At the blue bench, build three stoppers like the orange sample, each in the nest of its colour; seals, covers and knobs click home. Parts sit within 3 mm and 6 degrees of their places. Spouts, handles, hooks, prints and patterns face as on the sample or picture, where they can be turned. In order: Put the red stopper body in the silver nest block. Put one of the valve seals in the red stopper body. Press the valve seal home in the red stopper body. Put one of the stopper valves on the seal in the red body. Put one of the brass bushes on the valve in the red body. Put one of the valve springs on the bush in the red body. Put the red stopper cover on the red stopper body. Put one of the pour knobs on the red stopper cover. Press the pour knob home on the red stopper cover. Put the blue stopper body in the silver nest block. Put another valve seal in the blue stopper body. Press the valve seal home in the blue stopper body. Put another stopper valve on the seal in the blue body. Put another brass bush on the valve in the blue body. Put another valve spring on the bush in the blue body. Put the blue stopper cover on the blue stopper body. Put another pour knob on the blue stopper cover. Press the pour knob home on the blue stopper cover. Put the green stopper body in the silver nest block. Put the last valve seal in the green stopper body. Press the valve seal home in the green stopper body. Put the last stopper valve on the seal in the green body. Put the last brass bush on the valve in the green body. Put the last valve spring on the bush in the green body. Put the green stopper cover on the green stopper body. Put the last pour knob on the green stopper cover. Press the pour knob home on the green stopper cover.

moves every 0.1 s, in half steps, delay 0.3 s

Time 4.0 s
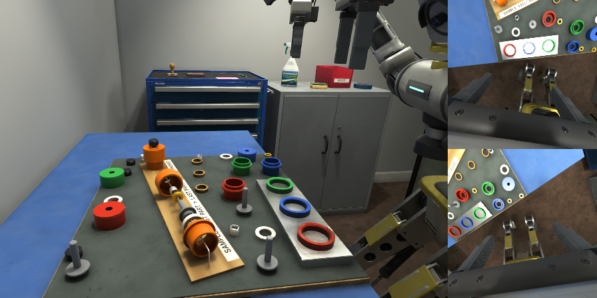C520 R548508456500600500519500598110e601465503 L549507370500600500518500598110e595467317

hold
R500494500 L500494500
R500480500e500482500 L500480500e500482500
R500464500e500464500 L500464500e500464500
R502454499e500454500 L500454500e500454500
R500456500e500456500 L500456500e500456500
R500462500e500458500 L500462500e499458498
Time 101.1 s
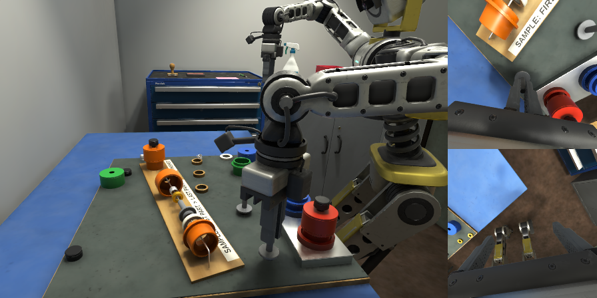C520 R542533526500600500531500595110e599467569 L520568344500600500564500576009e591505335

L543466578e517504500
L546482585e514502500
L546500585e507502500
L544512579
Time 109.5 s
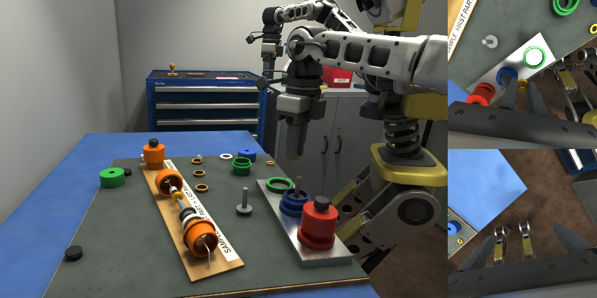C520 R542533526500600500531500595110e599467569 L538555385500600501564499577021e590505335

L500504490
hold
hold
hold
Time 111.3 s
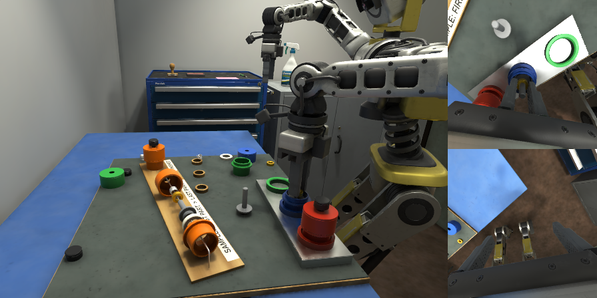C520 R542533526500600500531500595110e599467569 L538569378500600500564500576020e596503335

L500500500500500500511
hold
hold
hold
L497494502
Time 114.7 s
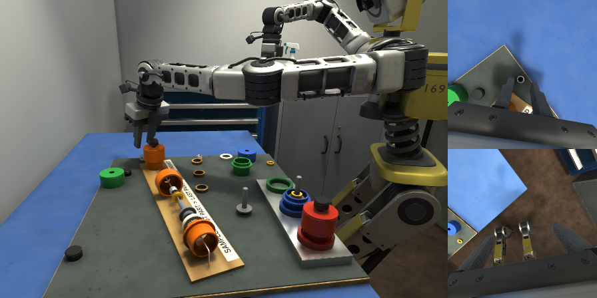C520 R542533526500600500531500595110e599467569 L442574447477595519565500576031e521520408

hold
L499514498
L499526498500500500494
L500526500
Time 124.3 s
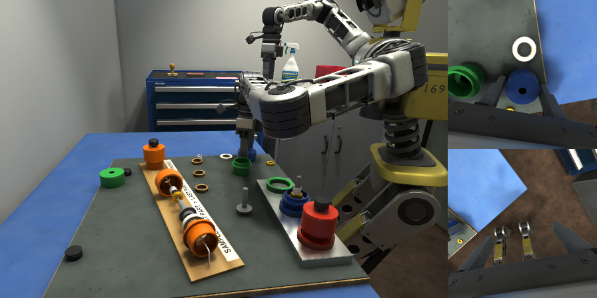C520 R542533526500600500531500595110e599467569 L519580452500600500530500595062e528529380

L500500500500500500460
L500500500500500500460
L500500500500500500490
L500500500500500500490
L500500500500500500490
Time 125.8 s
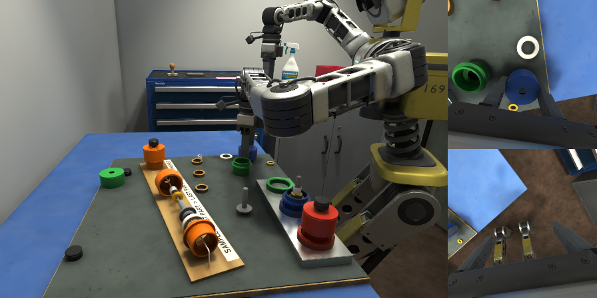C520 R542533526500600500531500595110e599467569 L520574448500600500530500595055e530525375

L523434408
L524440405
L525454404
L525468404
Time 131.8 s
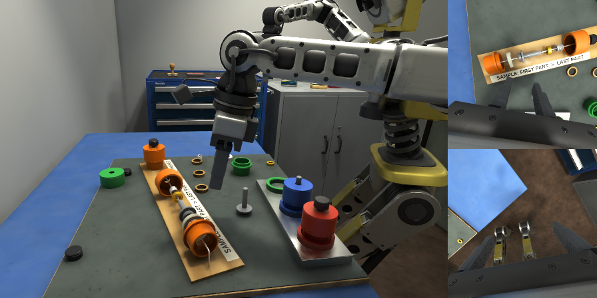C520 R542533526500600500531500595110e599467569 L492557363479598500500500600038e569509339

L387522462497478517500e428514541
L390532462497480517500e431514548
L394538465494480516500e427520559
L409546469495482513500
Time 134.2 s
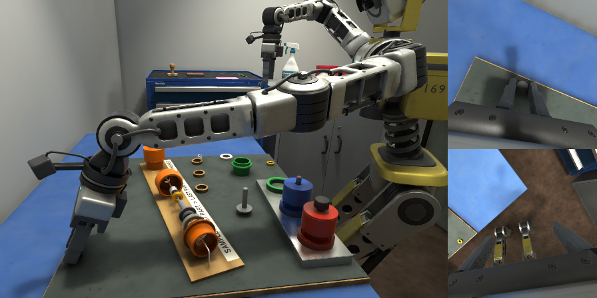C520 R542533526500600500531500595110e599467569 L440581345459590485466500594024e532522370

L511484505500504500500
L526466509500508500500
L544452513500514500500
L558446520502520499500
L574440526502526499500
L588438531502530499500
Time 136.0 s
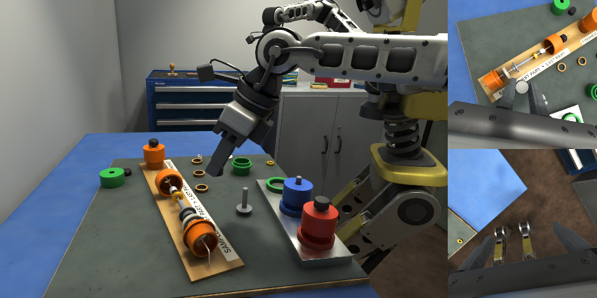C520 R542533526500600500531500595110e599467569 L502551367459590517539501592024e596502335

L596516532500534500500e578504516
L590514530500532500500e574508519
L573512524502524499500
L552512518502518499500
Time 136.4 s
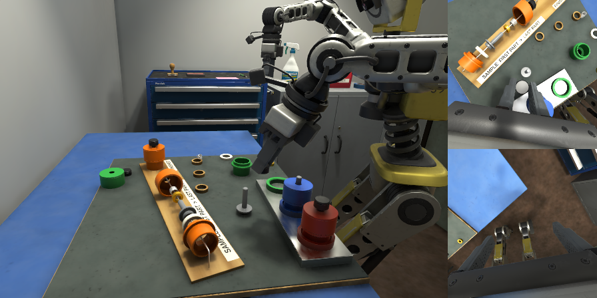C520 R542533526500600500531500595110e599467569 L523554374465590527562500579024e613501338

L526506509
L508502501499504498500
hold
hold
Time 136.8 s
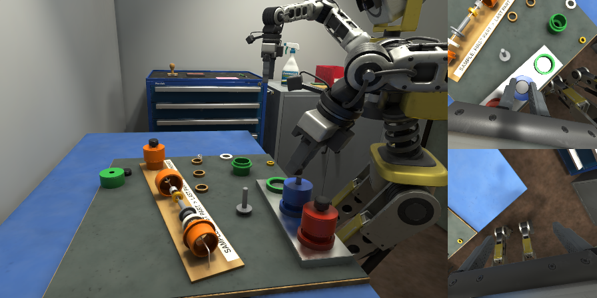C520 R542533526500600500531500595110e599467569 L537556379470590533574500568024e623502341

hold
L499504498
L499510498
L499512498
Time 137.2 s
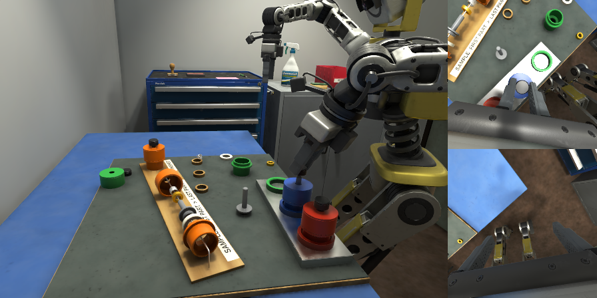C520 R542533526500600500531500595110e599467569 L538556379471590532574500567024e623502341

L500512500
L500512500
L500512500
hold
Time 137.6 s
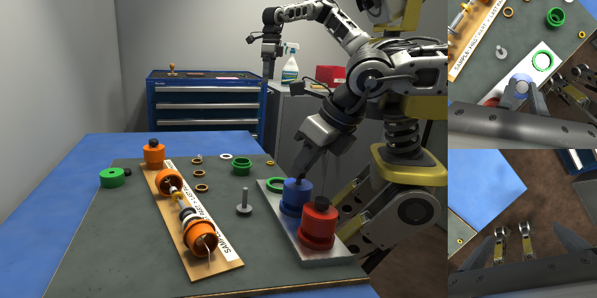C520 R542533526500600500531500595110e599467569 L537558378471590532574500567024e623502341

hold
hold
L500500500500500500511
hold
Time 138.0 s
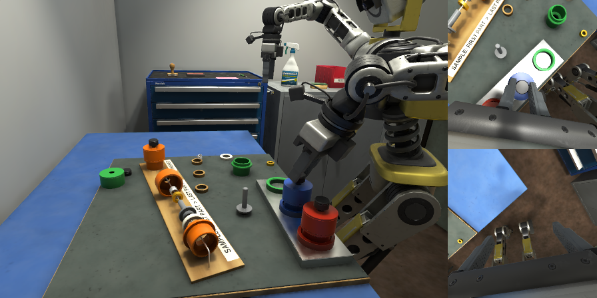C520 R542533526500600500531500595110e599467569 L537560379471590532574500567024e622502341

hold
hold
hold
hold
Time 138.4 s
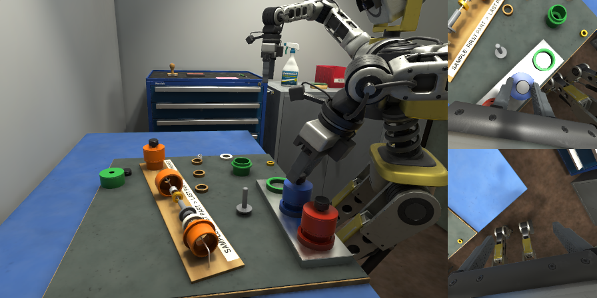C520 R542533526500600500531500595110e599467569 L537560379471590532574500567035e622502341

L500496500490500492500
L500494500481500484500
L500492500478500479500
L502492499478500479500
L502492499477500482500
L500492497476500480500
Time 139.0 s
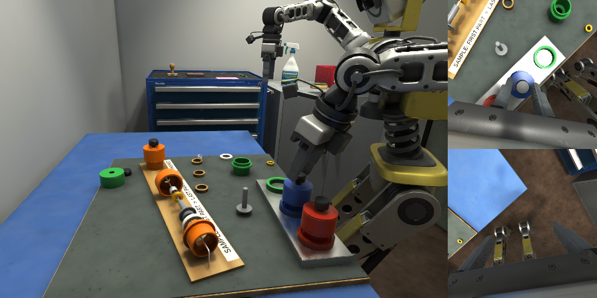C520 R542533526500600500531500595110e599467569 L537559378480595522574500567035e615498339

L500496497478500479500
L500500497479500481500
L502500499486500488500
L501498502
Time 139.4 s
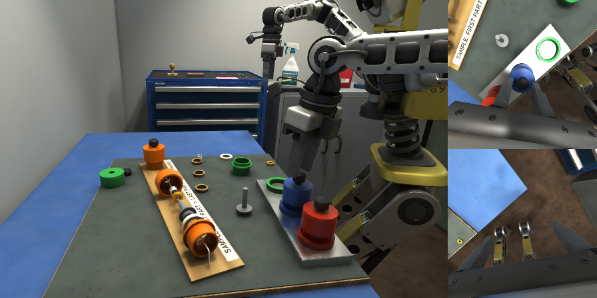C520 R542533526500600500531500595110e599467569 L538557378495600506574500567035e602497337

hold
L500498500
L500500500500500500465
hold
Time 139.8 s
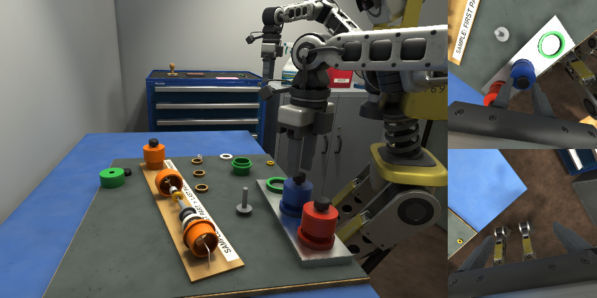C520 R542533526500600500531500595110e599467569 L538557378500600500574500567035e596497336

hold
hold
L500502500
L502512499
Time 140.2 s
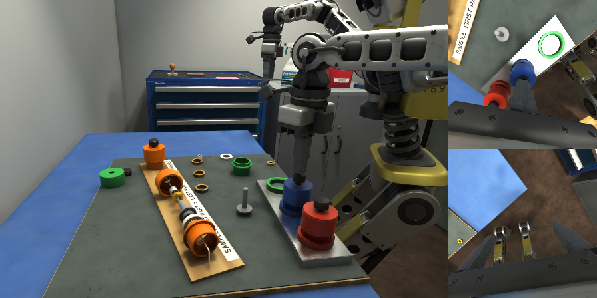C520 R542533526500600500531500595110e599467569 L538557378500600500574500567000e596497336

L502524499
L500530497
L502536496
L502538496
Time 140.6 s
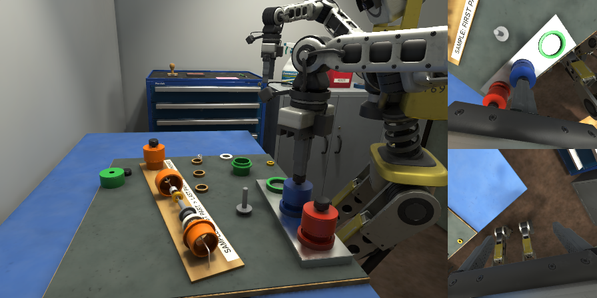C520 R542533526500600500531500595110e599467569 L538558378500600500574500567000e597497336

L503536498
hold
hold
L503522498e499508498
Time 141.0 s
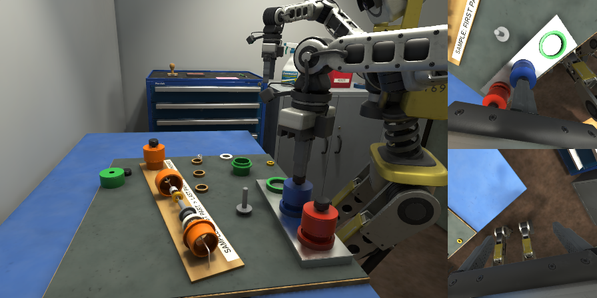C520 R542533526500600500531500595110e599467569 L538559378499600500574501567000e597496336

L503508498
L502494499
L501484502
L491482519500504500500
L482490540500510500500
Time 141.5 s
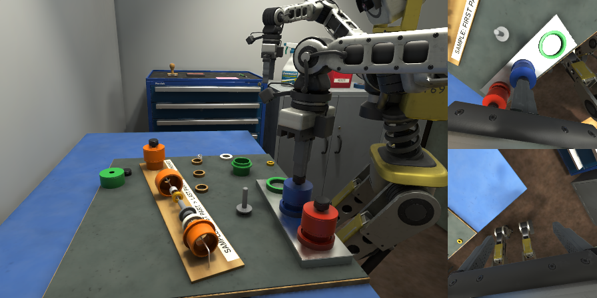C520 R542533526500600500531500595110e599467569 L538558378500600500574500567000e597498336

L469504564500514500500
L460514582500518500540
L455522596500520500540
L451526601500522500540
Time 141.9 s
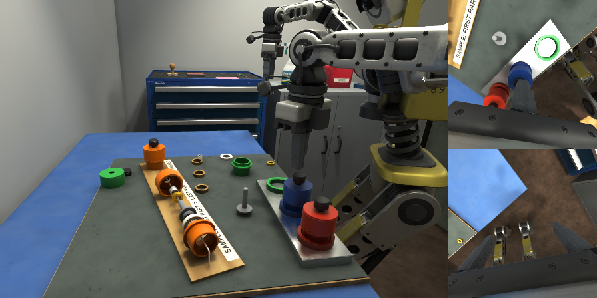C520 R542533526500600500531500595110e599467569 L536556382500600500576500565000e592499336

L452528602501522502530
L454530601501522502500e390552563
L454534598500522500500e401550572
L457536592500520500500e417544573
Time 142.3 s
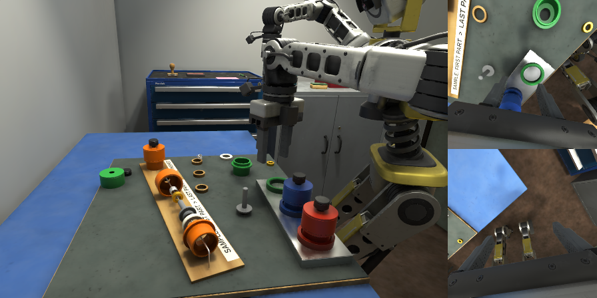C520 R542533526500600500531500595110e599467569 L526561404500600500586500551070e560514344

L467536575501516502500
L475528552501512502500
L487516526
hold
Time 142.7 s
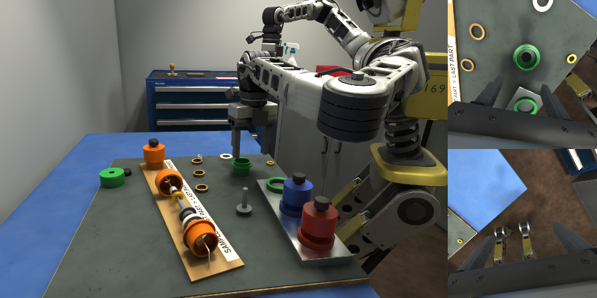C520 R542533526500600500531500595110e599467569 L516568424501600500593500538070e542523359

L500502500
hold
L500502500
L500512500
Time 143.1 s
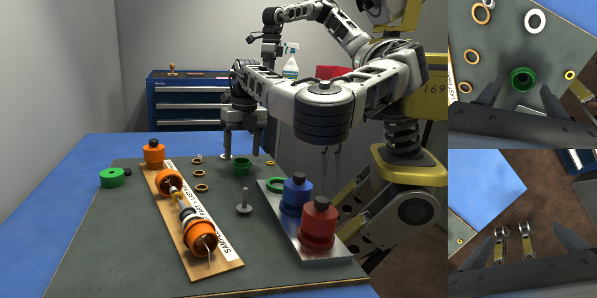C520 R542533526500600500531500595110e599467569 L514571429500600500594500534070e539525362

L501526502
L500530500
L500528500500502500494
L500520500
L500514500500500500500
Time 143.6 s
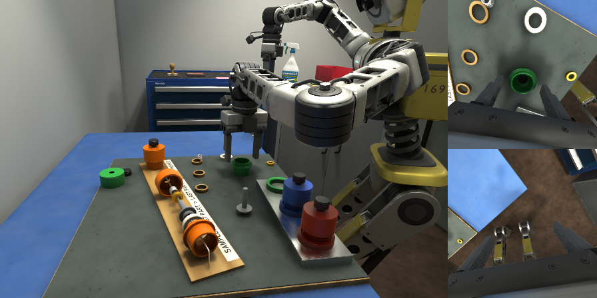C520 R542533526500600500531500595110e599467569 L514575429500600500594500534070e540526362

L500508500
hold
hold
L500498500500500500494
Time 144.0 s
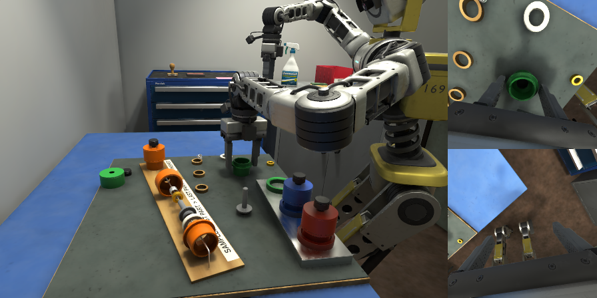C520 R542533526500600500531500595110e599467569 L514578429500600500594500534064e540527362

hold
L500500500500500500494
hold
L500500500500500500494
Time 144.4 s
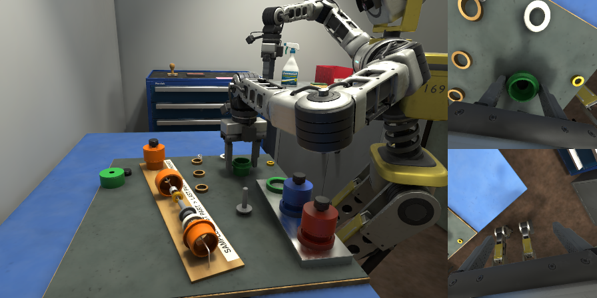C520 R542533526500600500531500595110e599467569 L514579429500600500594500534058e540527362

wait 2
L508480490
L517460478
L526448464
L535450453
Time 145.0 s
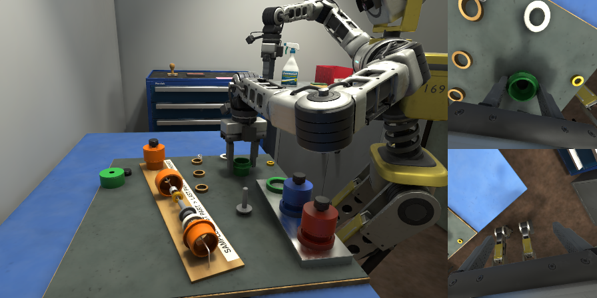C520 R542533526500600500531500595110e599467569 L514578429500600500594500534056e540526361

L543460440
L552476431
L554494428
L554508430
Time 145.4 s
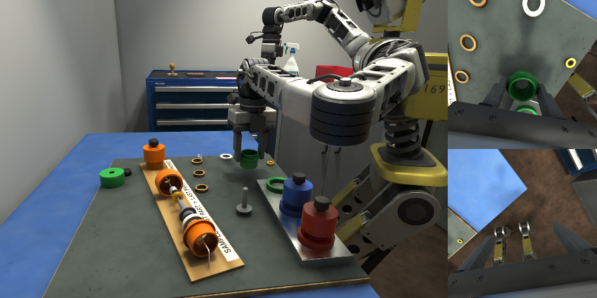C520 R542533526500600500531500595110e599467569 L520568420500600500594500534056e549520352

L543518443
L530520459
L515512480
L505504494
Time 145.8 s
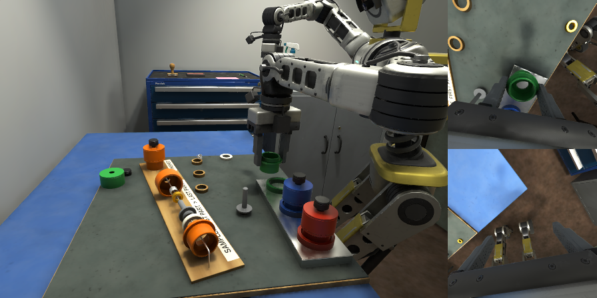C520 R542533526500600500531500595110e599467569 L530567407500600500594500534056e563513342

hold
hold
L498506501
L497510500
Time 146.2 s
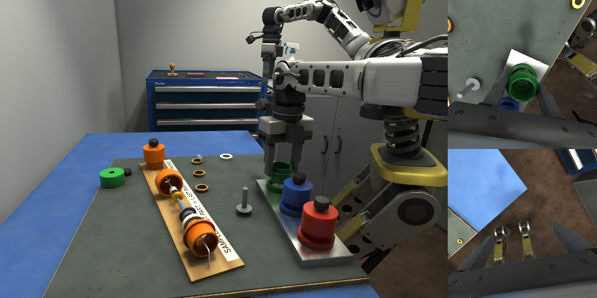C520 R542533526500600500531500595110e599467569 L535569401500600500594500534056e570508339

L500514500
L500514500
L500514500
L500512500
L500510500
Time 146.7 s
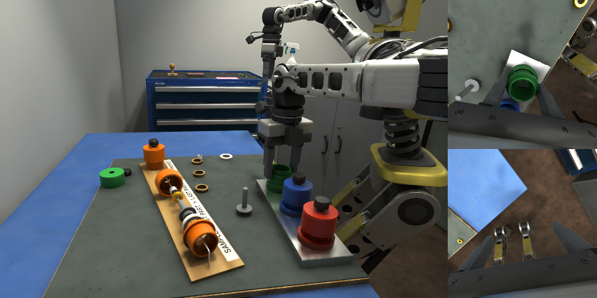C520 R542533526500600500531500595110e599467569 L534572402500600500594500534056e570509339

L500506500
L500504500
hold
L500500500
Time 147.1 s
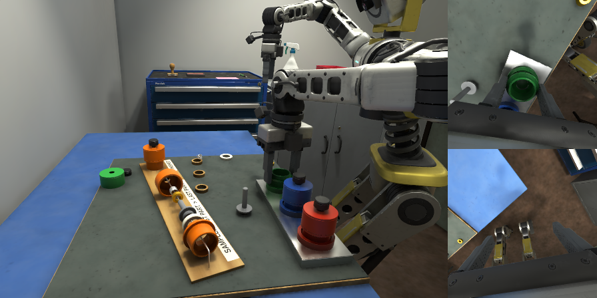C520 R542533526500600500531500595110e599467569 L534574401500600500594500534056e570509339

hold
L500500500500500500510
hold
hold
hold
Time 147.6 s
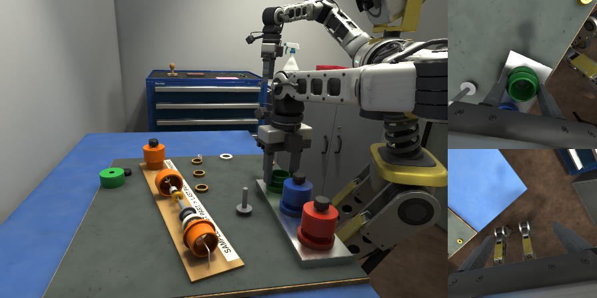C520 R542533526500600500531500595110e599467569 L534574401500600500594500534056e570509339

L498496501
L496480508500502500500
L489464520
L479462539500506500500
L467470557500508500485
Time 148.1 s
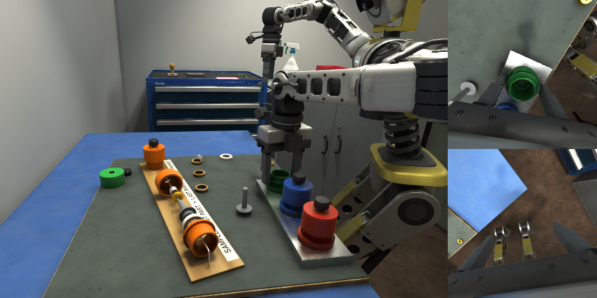C520 R542533526500600500531500595110e599467569 L534574402500600500594500534066e569509340

L455484576500510500500
L449498587500512500500e401548572
L445510592500514500500e407540583
L445520592500514500500
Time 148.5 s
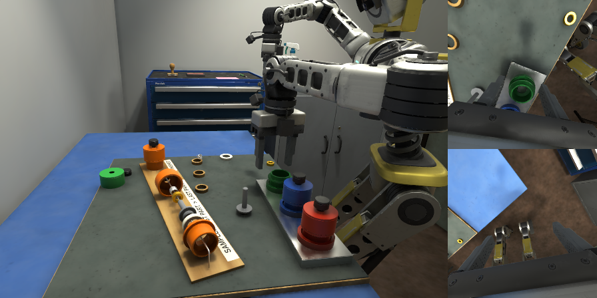C520 R542533526500600500531500595110e599467569 L529566411500600500596500529050e555517347

L446528594500514500500
L448532593501514502500
L449534590501512502500
L451534583501512502500
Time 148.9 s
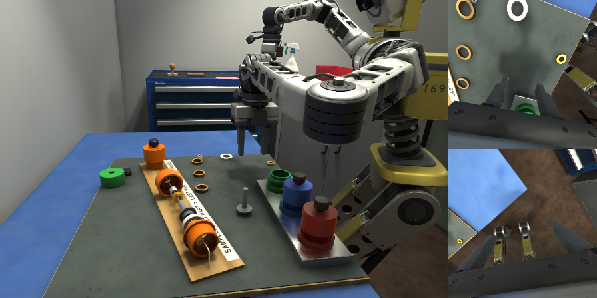C520 R542533526500600500531500595110e599467569 L517569431501600500598499520051e536526365

L462528568501510502500
L473522548501506502500
L484514526501504502500
hold
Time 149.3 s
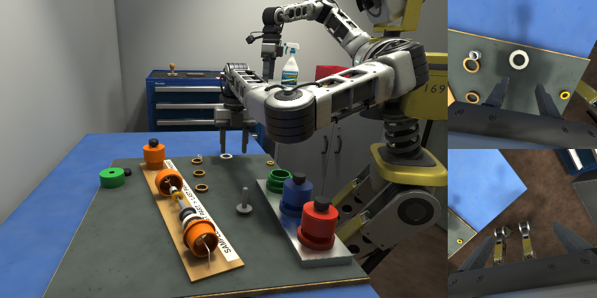C520 R542533526500600500531500595110e599467569 L506576449501600500599499510051e528531383

hold
hold
L499510498
L500518500500500500497
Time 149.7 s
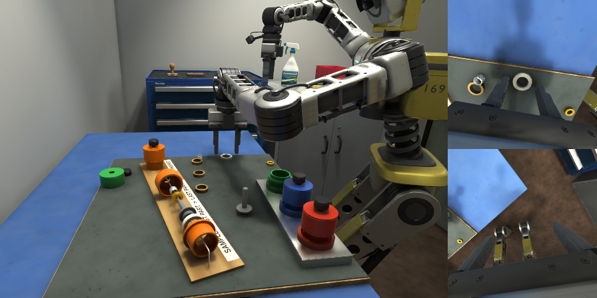C520 R542533526500600500531500595110e599467569 L504578454500600500600500508051e527531386

L500518500
L500512500500500500497
hold
L500502500
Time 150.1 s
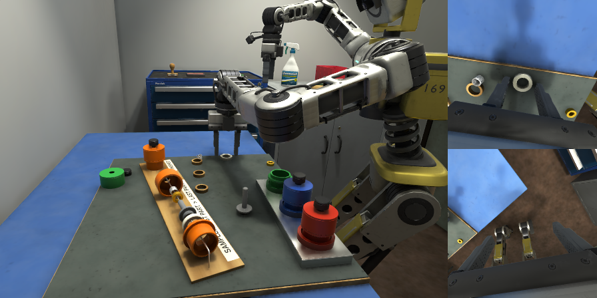C520 R542533526500600500531500595110e599467569 L504580454500600500600500508048e527532386

L500500500500500500497
hold
L500500500500500500497
hold
